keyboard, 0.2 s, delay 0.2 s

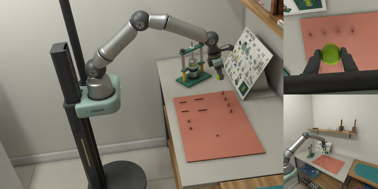R 306 893 1495, 21 98 0, 4 0 -100, 41. Base. Camera 1086, -7 54 84, 99 13 0

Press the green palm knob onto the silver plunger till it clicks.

> a15 r33 w46 x10
